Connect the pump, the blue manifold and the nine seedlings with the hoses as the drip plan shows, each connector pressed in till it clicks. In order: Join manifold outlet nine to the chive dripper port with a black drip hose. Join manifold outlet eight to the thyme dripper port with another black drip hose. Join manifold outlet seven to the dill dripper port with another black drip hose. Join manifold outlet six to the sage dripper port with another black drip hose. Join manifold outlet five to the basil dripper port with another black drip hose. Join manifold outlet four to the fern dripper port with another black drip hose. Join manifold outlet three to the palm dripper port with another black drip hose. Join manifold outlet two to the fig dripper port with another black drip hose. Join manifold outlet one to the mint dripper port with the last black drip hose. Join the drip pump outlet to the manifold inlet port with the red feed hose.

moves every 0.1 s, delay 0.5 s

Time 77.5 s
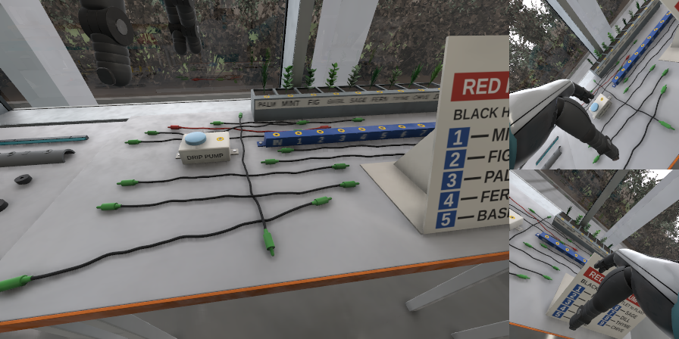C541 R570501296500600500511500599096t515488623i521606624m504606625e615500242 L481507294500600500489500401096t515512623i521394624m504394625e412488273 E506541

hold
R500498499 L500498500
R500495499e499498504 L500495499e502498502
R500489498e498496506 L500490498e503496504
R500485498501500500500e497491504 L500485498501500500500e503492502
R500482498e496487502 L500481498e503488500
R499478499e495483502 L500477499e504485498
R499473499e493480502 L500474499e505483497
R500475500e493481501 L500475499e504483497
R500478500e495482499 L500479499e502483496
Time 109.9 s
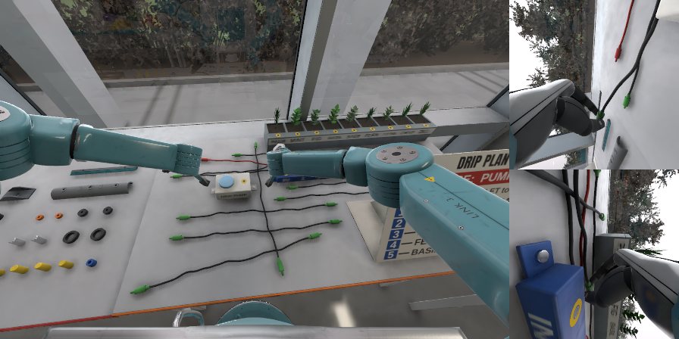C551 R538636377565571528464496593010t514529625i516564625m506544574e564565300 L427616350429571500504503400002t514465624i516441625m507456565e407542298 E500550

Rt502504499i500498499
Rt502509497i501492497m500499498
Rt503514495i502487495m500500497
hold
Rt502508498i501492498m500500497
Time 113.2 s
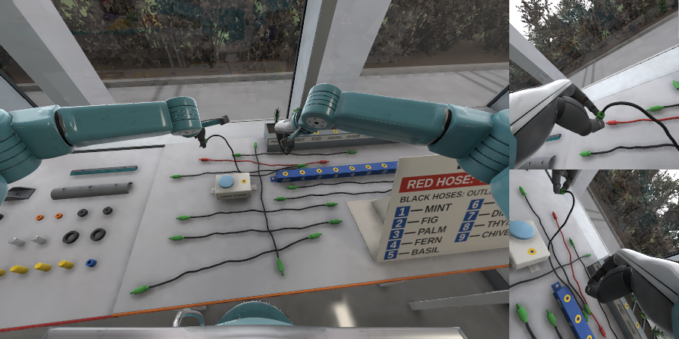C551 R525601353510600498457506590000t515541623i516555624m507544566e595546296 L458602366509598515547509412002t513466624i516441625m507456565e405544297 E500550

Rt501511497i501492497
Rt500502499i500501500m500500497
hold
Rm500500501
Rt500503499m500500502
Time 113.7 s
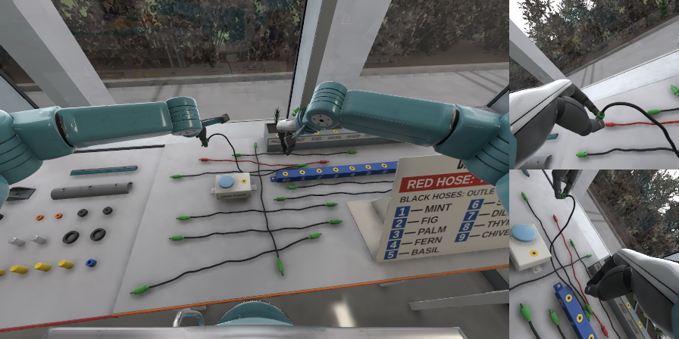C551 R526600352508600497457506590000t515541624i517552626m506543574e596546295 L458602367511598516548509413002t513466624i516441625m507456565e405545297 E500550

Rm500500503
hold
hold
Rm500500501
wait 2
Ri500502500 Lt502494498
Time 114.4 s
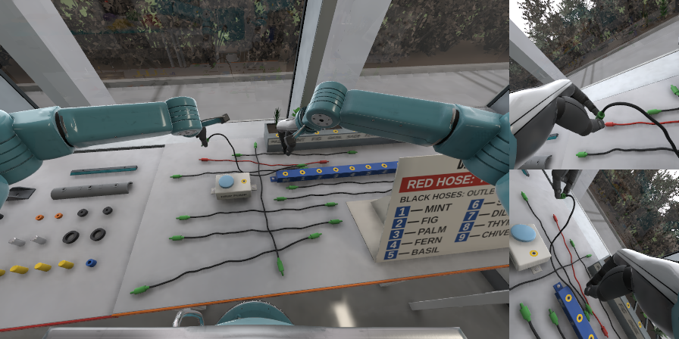C551 R526600352508600497457506590000t514539625i517550625m506543573e596546295 L458602367511598516548509413002t513466624i516441625m507456565e405545297 E500550

hold
hold
hold
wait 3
Ri500502500
Rt500502499
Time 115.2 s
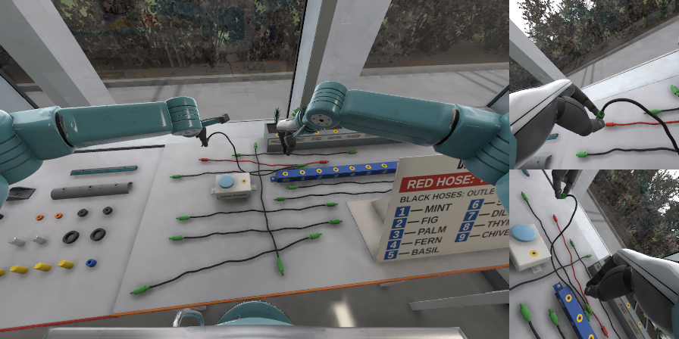C551 R526600352508600497457506590000t514539625i517550625m506543574e596546295 L458602367511598516548509413002t514465624i516441625m507456565e405545297 E500550

Lt500495499i501506498
hold
Rt500504499i500501500
Rm500500499
Rt501504499
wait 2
Rt500503499
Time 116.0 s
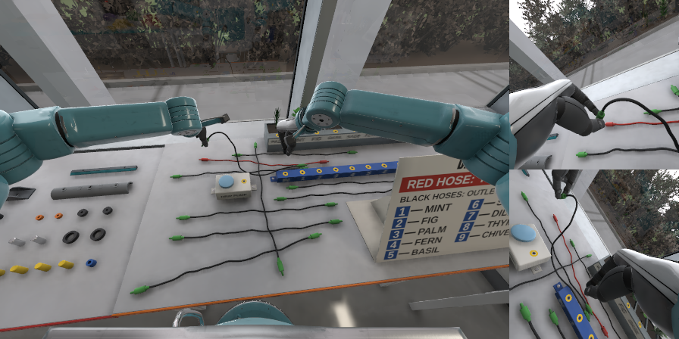C551 R526600352508600497457506590000t514539625i517550625m506543574e596546295 L458602367511598516548509413002t514466624i516441625m507456565e405545297 E500550

hold
hold
hold
hold
hold
hold
hold
hold
hold
hold
Ri500502500
hold
hold
hold
hold
hold
hold
Ri500502500
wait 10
Rt500502499
hold
Rt500503499i500502500
Ri500501500m500500499
Rt500504499
Rm500500499
hold
hold
Ri500502500
hold
Rt500503499i500502500
Ri500502500
Ri500502500
Ri500502500
Ri500502500
Ri500502500
R501500500i500502500m500500499 L501499500
R506499499t500499499i499505501m500501500 L509490500
R513499497t500490500i499515502m500500501 L519478500
R520498496501501501500t500483500i498525502m500500503 L528468499501501501500
R523497495501501502500t500484500i498521500 L533462499
R523496494502501502500i499512498 L536459499501501501500e528478511
R523496494502501502500t501497500i499504498 L536458500502501502500e529476509
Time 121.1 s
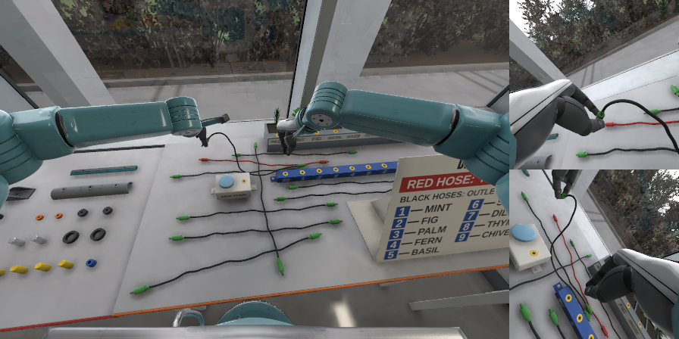C551 R526600352508600497457506590000t514539624i518550625m506543572e596546295 L458602367511598516548509413002t514466624i516441625m507456565e405545297 E500550

R522496493503501503500 L535458500503502502500e530478508
R521495492505500505500i499500500 L535459500504503502500e530479506
R517494491508500508500t500501500i499499500 L532462501506504503500
R511491491511500510500t500501500 L528466501508505504500
R502491491512500512500 L517479501508506505500
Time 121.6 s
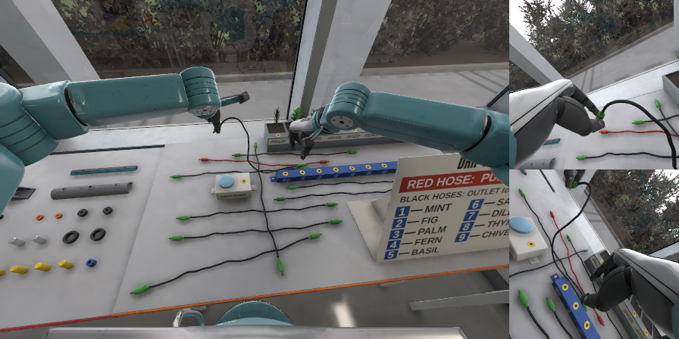C551 R535599350506600499458503591020t514522624i516571626m506543574e605546289 L473586366510598517547511412002t514466624i516441625m507456565e415537301 E500550

R494492491512499513500t500501500 L505491502509506505500
R488494492512499514500 L498499504509506506500
R486495492512499515500 L496501504510507506500
R486497492511499516500 L497499504510507506500
R487500492509500516500 L499496505511507506500
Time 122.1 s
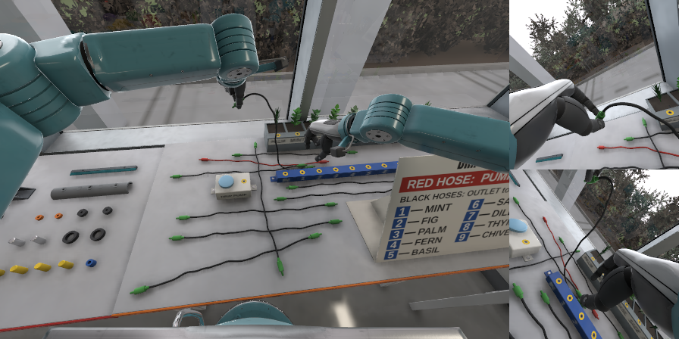C551 R544596346495599512459487590021t515522624i515572626m506543574e617547277 L490565367506596526541521411002t514466624i516441625m507456565e429527304 E500550

R488504492508502517500 L501491507511507507500e497493498
R489507492507503518500 L503486508511507508500
R490511492505503518500 L507481509512507509500
R491515492503504518500 L509477510513507509500
R493518492500506518500e491536480 L512472511513508510500
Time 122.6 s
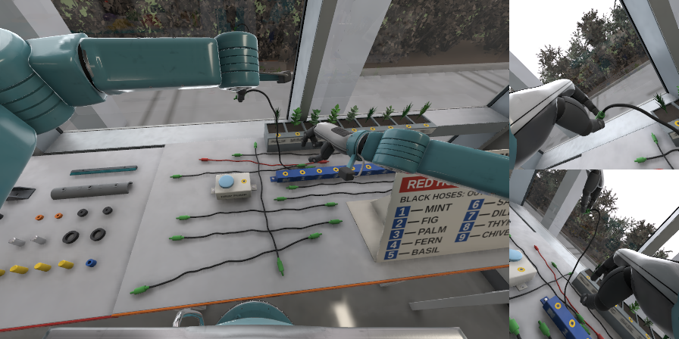C551 R538592343470590532465458584020t515523624i515572626m506543574e623555268 L490562369500591542527540412002t514466624i516441625m507456565e427526303 E500550

R495521491499507517500 L514468512512508510500
R496523491498508516500 L516465512512507510500e512485498
R498525492496509516500 L517463513512506510500e514484497
R500524493495510515500 L518463513512507510500e515485497
R501522494494510514500 L517466513511507510500
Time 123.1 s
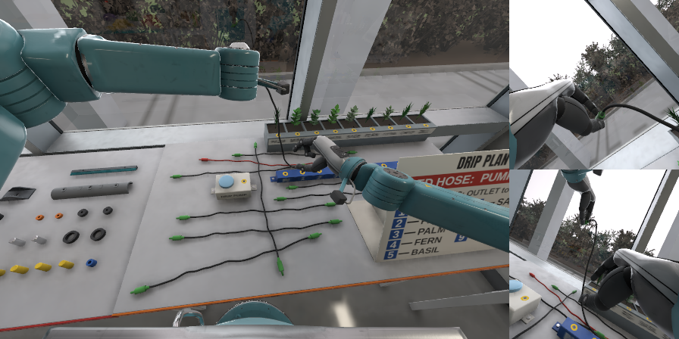C551 R531596339446572543485441580020t515523624i515572626m506543574e622571258 L492554374494579561508561421002t514466624i516441625m507456565e428522303 E500550

R502518495493511513500 L515469512511506509500t501493498i501506498
R504514497492512512500 L514471510510506509500t501491498i501507498
R506510499491513510500 L512475510509505509500t501490497i501508497m500499499
R506506500490514508500 L511479509508505508500t501494498i500505498
R507502501490514507500 L510482509508505508500e507495498
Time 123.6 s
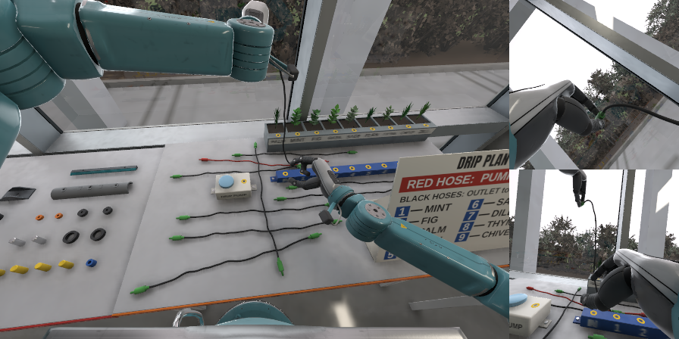C551 R529607335433556549515446583020t515523624i515572626m506543574e613590245 L501535382490562578486576437002t514466624i516441625m507456565e434515301 E500550

R508499502490514506500 L509485508507504508500i501505499m500501501e508495498
R510496504490515505500 L507489506506504507500e506495498
R510494505489515504500 L506492506505504506500e504498499
R510491506489515502500 L505494506505503506500
R511489507489515501500 L504495505504502506500
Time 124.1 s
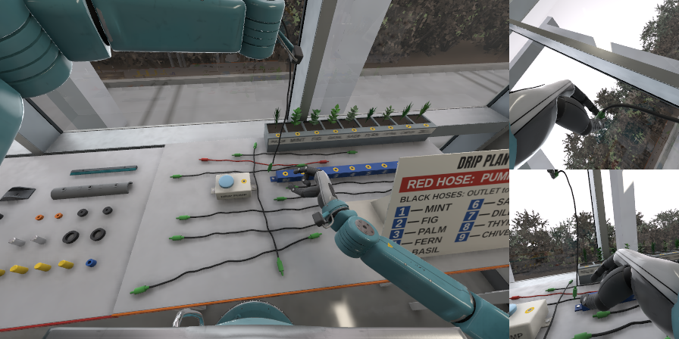C551 R532613334434550556543464583020t515523624i515572626m506543574e606599237 L508520388489546588467582453002t513465624i516441625m507455564e440511300 E500550

R512488507490516500500e483505519 L503496504504502506500
R512487507490516500500 L503496504503503506500
R512487508490516500500 L503495504503503506500
R512488508490516500500 L502492504504503506500
R510490506492515500500 L502485503504503505500
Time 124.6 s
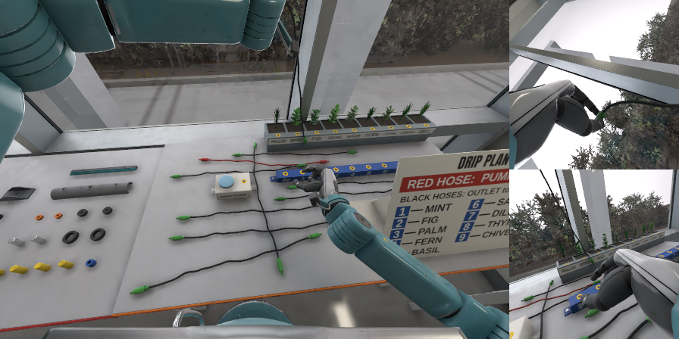C551 R537611336445556562567484573020t515523624i515572626m506543574e600602240 L512513391490535593453581465002t513465624i516441625m507456565e443510299 E500550

R507492504494512501500 L502479502503503505500
R504495503497508501500 L502483501502502503500
hold
hold
hold
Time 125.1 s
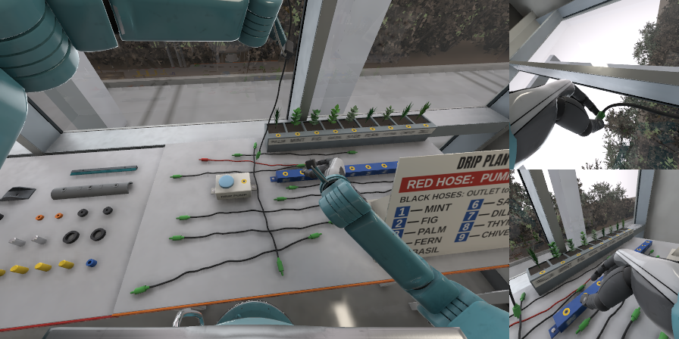C551 R544605340463567564585497552020t515523624i515572626m506543574e590605251 L514510394491527596443577472002t513465624i516441625m507456565e444509299 E500550

Lt502495499
hold
hold
hold
hold
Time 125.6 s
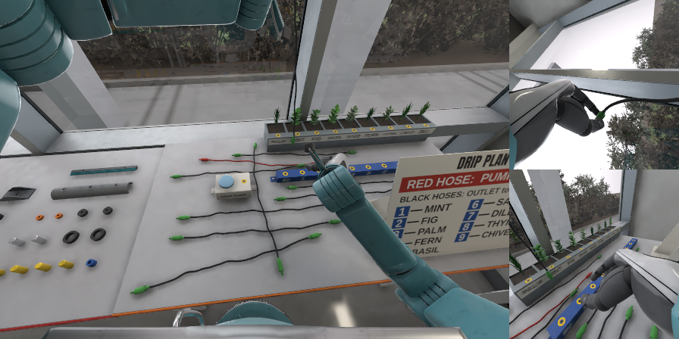C551 R547603341470571564591501541020t515523624i515572626m506543574e584606256 L514504395492524597439575476002t513465624i516441625m507456565e444508298 E500550

hold
hold
hold
hold
hold
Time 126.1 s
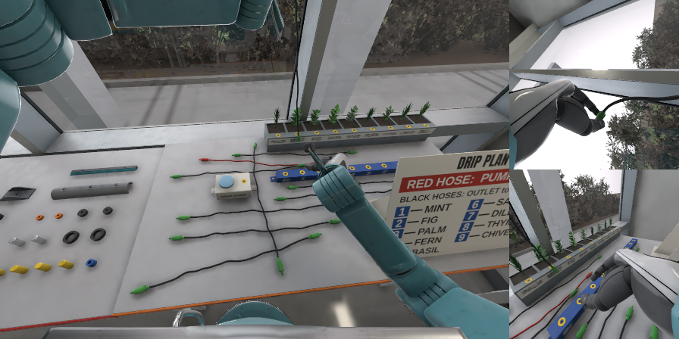C551 R547603341470571564591500541020t515523624i515572626m506543574e584606256 L514504395492524597439575476002t514466624i516441625m507456565e444508299 E500550

hold
hold
hold
hold
hold
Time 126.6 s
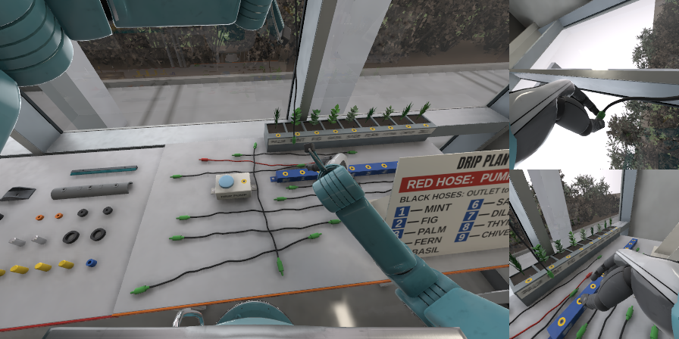C551 R547603341470571564591500541020t515523624i515572626m506543574e584606256 L514504395492524597439575476002t514466624i516441625m507456565e444508299 E500550

hold
hold
hold
hold
hold
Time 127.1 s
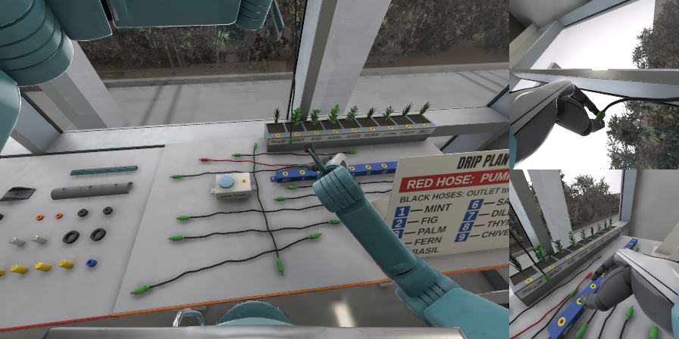C551 R547603341470571564591500541020t515523624i515572626m506543574e584606256 L514504395492524597439575476002t514466624i516441625m507456565e444508299 E500550

hold
hold
hold
hold
hold
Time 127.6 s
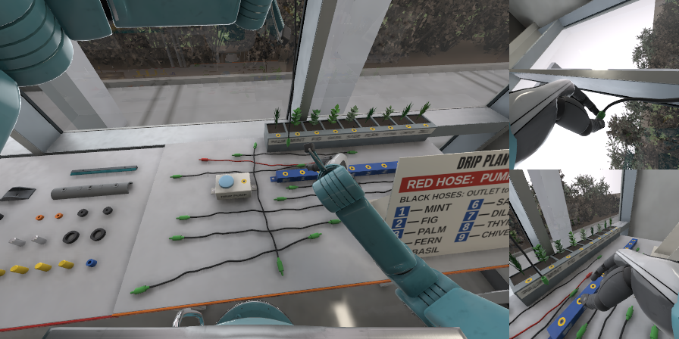C551 R547603341470571564591500541020t515523624i515572626m506543574e584606256 L514504395492524597439575476002t514466624i516441625m507456565e444508299 E500550

hold
hold
hold
hold
hold
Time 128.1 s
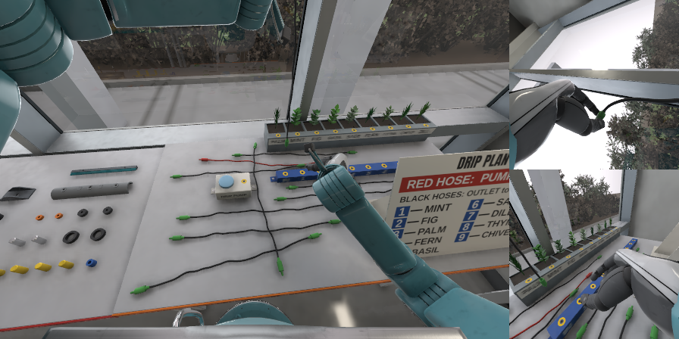C551 R547603341470571564591500541020t515523624i515572626m506543574e584606256 L514504395492524597439575476002t514466624i516441625m507456565e444508299 E500550

hold
hold
hold
hold
hold
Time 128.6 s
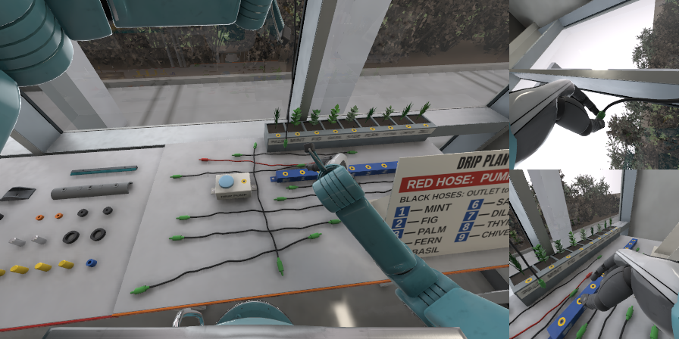C551 R547603341470571564591500541020t515523624i515572626m506543574e584606256 L514504395492524597439575476002t514466624i516441625m507456565e444508299 E500550

hold
hold
hold
hold
hold
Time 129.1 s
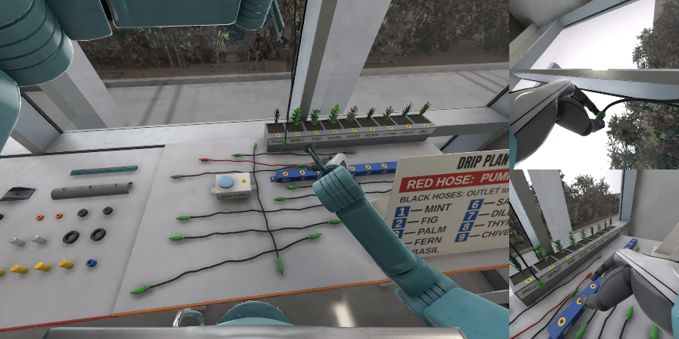C551 R547603341470571564591500541020t515523624i515572626m506543574e584606256 L514504395492524597439575476002t514466624i516441625m507456565e444508299 E500550

hold
hold
hold
hold
hold
hold
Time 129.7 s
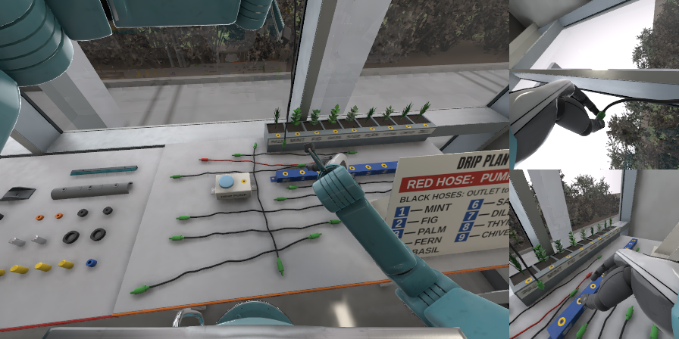C551 R547603341470571564591500541020t515523624i515572626m506543574e584606256 L514504395492524597439575476002t514466624i516441625m507456565e444508299 E500550

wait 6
Lt500495499
hold
hold
hold
hold
hold
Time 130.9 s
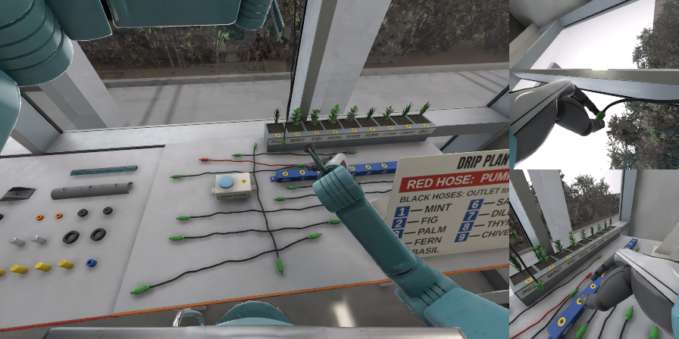C551 R547603341470571564591500541020t515523624i515572626m506543574e584606256 L514504395492524597439575476002t514466624i516441625m507456565e444508299 E500550

hold
hold
hold
hold
hold
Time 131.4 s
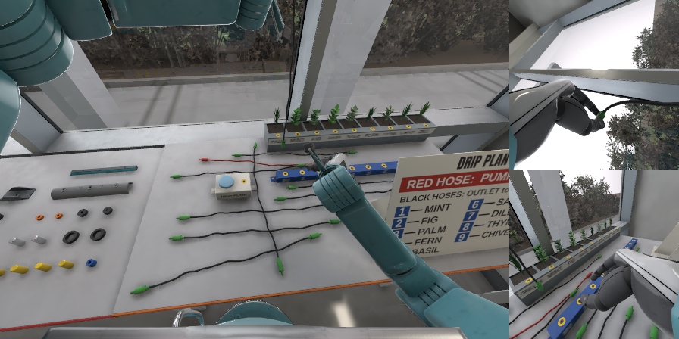C551 R547603341470571564591500541020t515523624i515572626m506543574e584606256 L514504395492524597439575476002t514466625i516441625m507456565e444508299 E500550

hold
hold
hold
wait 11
R501506513506502502500e501500499 L500499503
R501512528511504505500e498502499 L500498505
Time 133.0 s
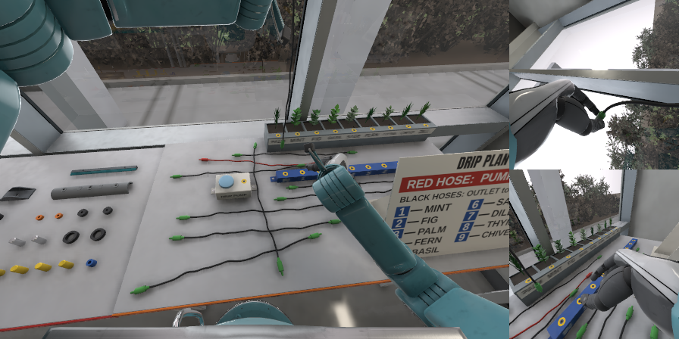C551 R547603341470571564591500541020t515523624i515572626m506543574e584606256 L514504395492524597439575476002t514466625i516441625m507456565e444508299 E500550

R493514538510505506500e486502509 L502502505
R483512544508505505500e473499520 L505505503500501499500
R474509546505505503500e465495528 L506507500
R470508545502504502500e466488536 L507509498
R468510542500504501500e468482539 L507512496
R469514537498504500500e465481533 L506514495
R476524517495505498500e469489517 L502515493
